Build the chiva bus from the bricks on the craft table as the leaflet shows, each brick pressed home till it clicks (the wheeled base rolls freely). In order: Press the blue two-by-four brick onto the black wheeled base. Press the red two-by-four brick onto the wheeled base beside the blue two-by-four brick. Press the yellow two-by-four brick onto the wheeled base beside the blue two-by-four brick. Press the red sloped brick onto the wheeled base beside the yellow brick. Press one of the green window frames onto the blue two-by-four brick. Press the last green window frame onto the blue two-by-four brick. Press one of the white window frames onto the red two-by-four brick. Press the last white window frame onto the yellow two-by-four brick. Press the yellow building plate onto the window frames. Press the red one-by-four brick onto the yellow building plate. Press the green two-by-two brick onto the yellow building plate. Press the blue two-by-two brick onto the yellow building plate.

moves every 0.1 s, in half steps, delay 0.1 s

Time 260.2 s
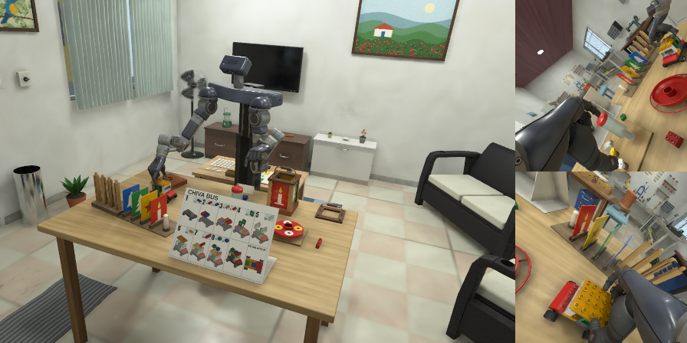C522 R383697702508600499465502406036t516512612i516581612m506545562r490543556l478542551e393670801 L509662688484588455574541553054t515501624i515406626m506456574r490460566l478461560e521687764

hold
R501502504
R499502502
R500502500
hold
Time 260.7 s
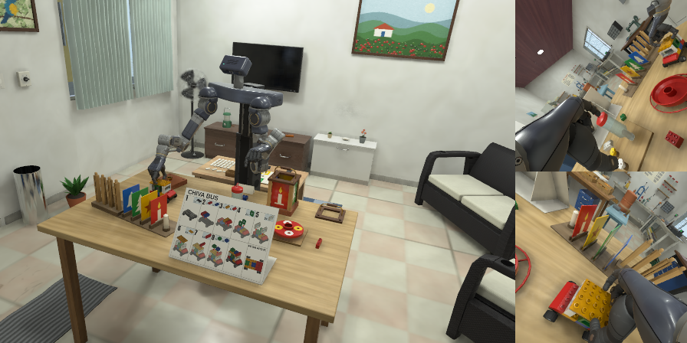C522 R383697702508600499465502406036t516512612i516581612m506545562r490543556l478542551e393670801 L509662688484588455574541553054t515501624i515406626m506456574r490460566l478461560e521687764

R501504502
hold
R499504502500500500500
hold
hold
